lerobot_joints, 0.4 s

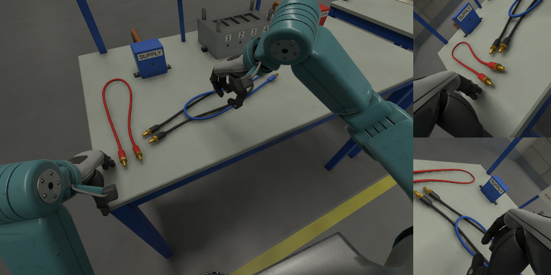R joints 58 43 -31 127 50 -100 37, 494 -206 110, 0 0 -100, 97 26 0, 10, tips 18 29 106, 18 65 108, 6 43 74. L joints 21 -9 -19 136 -12 -113 3, 426 114 17, -4 0 -100, -99 12 3, 96, tips 15 12 123, 21 -106 124, 4 -103 126. Torso joints 231. Base. Head -21 52. Camera 166 -28 429, 58 -22 -78, -36 -93 0
{"right_j1.pos": 57.7, "right_j2.pos": 42.9, "right_j3.pos": -30.6, "right_j4.pos": 126.8, "right_j5.pos": 50.4, "right_j6.pos": -99.8, "right_j7.pos": 36.6, "right_grip.pos": 11, "right_thumb_x.pos": 17.7, "right_thumb_y.pos": 29.2, "right_thumb_z.pos": 106.2, "right_index_x.pos": 17.6, "right_index_y.pos": 65.1, "right_index_z.pos": 107.6, "right_middle_x.pos": 6.4, "right_middle_y.pos": 43.4, "right_middle_z.pos": 74.0, "left_j1.pos": 21.4, "left_j2.pos": -9.0, "left_j3.pos": -19.0, "left_j4.pos": 135.9, "left_j5.pos": -12.3, "left_j6.pos": -113.5, "left_j7.pos": 3.5, "left_grip.pos": 100, "left_thumb_x.pos": 15.2, "left_thumb_y.pos": 12.1, "left_thumb_z.pos": 123.0, "left_index_x.pos": 21.2, "left_index_y.pos": -105.8, "left_index_z.pos": 124.2, "left_middle_x.pos": 4.1, "left_middle_y.pos": -103.3, "left_middle_z.pos": 125.7, "t1.pos": 231.2, "forward.pos": 0.0, "left.pos": 0.0, "turn_left.pos": 0.0, "pan.pos": -21.2, "tilt.pos": 51.6}

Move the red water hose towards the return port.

{"right_j1.pos": 57.9, "right_j2.pos": 42.8, "right_j3.pos": -30.7, "right_j4.pos": 125.7, "right_j5.pos": 50.5, "right_j6.pos": -99.3, "right_j7.pos": 36.0, "right_grip.pos": 11, "right_thumb_x.pos": 17.7, "right_thumb_y.pos": 29.0, "right_thumb_z.pos": 106.3, "right_index_x.pos": 17.6, "right_index_y.pos": 65.2, "right_index_z.pos": 107.6, "right_middle_x.pos": 6.3, "right_middle_y.pos": 43.5, "right_middle_z.pos": 73.9, "left_j1.pos": 22.3, "left_j2.pos": -9.6, "left_j3.pos": -16.9, "left_j4.pos": 130.8, "left_j5.pos": -10.5, "left_j6.pos": -115.0, "left_j7.pos": 3.1, "left_grip.pos": 100, "left_thumb_x.pos": 15.2, "left_thumb_y.pos": 12.0, "left_thumb_z.pos": 123.1, "left_index_x.pos": 21.2, "left_index_y.pos": -105.7, "left_index_z.pos": 124.2, "left_middle_x.pos": 5.0, "left_middle_y.pos": -123.4, "left_middle_z.pos": 122.8, "t1.pos": 229.8, "forward.pos": 23.7, "left.pos": -25.0, "turn_left.pos": 0.7, "pan.pos": -21.2, "tilt.pos": 51.6}
